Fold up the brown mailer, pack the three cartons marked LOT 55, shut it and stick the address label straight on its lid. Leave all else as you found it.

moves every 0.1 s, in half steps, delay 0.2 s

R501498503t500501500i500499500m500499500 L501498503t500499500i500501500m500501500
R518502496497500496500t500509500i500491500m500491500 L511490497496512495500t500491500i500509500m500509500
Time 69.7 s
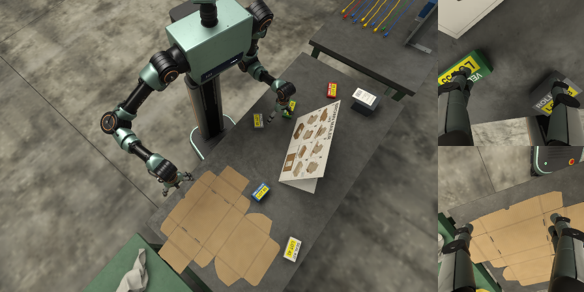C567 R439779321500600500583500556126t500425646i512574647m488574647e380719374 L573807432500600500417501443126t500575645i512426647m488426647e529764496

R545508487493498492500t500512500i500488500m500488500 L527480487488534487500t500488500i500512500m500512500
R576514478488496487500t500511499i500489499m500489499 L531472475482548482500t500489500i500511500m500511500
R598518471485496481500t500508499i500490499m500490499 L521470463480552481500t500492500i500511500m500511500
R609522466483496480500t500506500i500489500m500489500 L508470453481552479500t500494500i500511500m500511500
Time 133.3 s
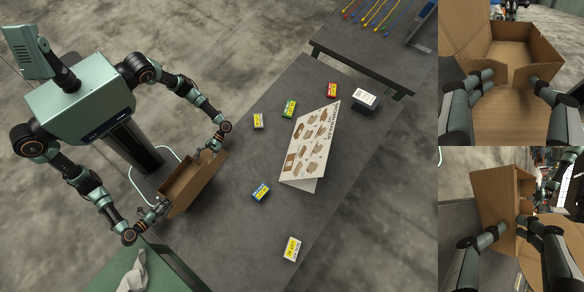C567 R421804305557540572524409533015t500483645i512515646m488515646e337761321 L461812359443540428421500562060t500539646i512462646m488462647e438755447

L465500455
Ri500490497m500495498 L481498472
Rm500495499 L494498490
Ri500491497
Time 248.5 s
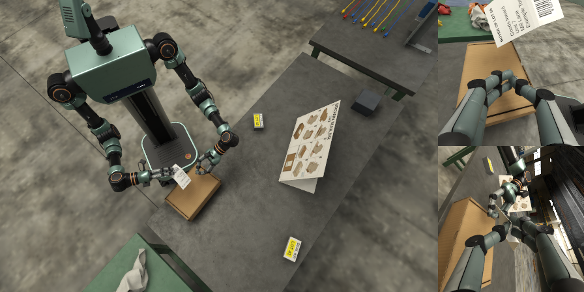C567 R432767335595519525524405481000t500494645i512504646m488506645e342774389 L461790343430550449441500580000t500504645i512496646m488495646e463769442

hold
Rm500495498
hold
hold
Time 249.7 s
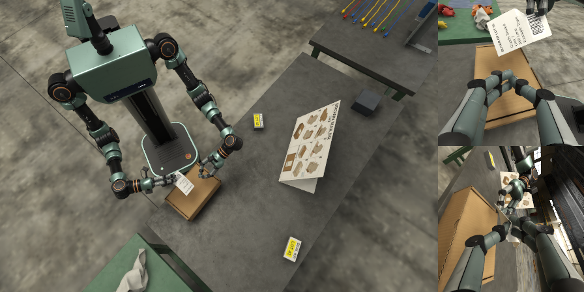C567 R434775326595519526524405481000t500494645i512504646m488506646e342772381 L466789336430550449441500581000t500504645i512496646m488495646e466765434

R518518487
hold
L499498502
hold
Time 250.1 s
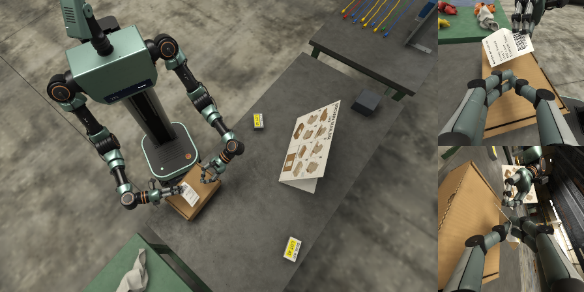C567 R440784317595519526524405481000t500494645i512504646m488506646e347767372 L468790332431550448440500580000t500504645i512496646m488495646e466764430

hold
hold
hold
hold
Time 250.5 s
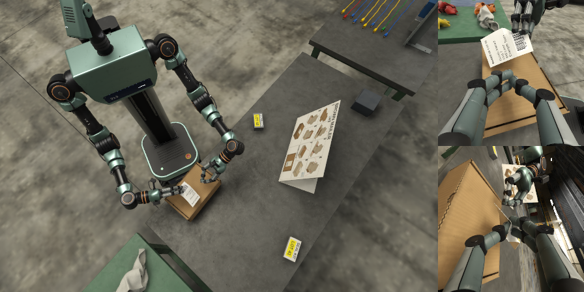C567 R440784317595519525524405481000t500494645i512504646m488506646e347767372 L468791332431550448440500580000t500504645i512496646m488495646e466764430

hold
hold
R493512519518508505500
R490526533535516507500
R494526526541520507500
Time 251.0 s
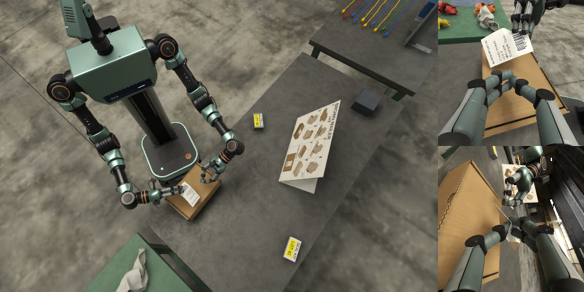C567 R440785318595519524525406476000t500494645i512504646m488506646e346768374 L468791332431550448440500580000t500504645i512496646m488495646e466764430

R500520509543520508500
R504520500541520507500
R505522498540520509500
R505518498540520509500
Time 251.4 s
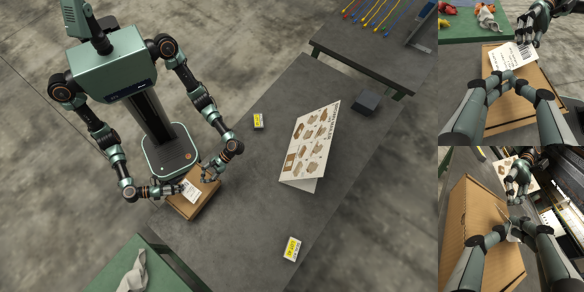C567 R440790321597519517525418448000t500494645i512504646m488506646e345771381 L468790332431550448440500580000t500504645i512496646m488495646e466764430

R505514498538520508500
R504512497532518507500
R503510499530516507500
R503506499524512506500
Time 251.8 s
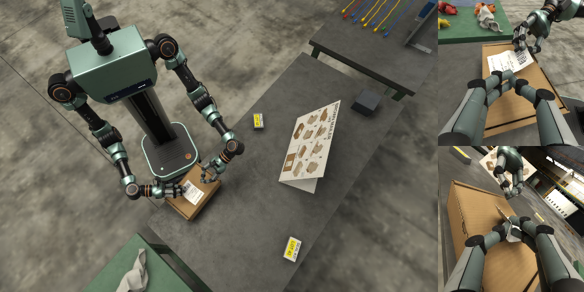C567 R441794320597521509520438424000t500494645i512504646m488506646e346772384 L468790332431550448440500580000t500504645i512496646m488495646e466764430

R503504499518510505500
hold
R499498502503502499500
hold
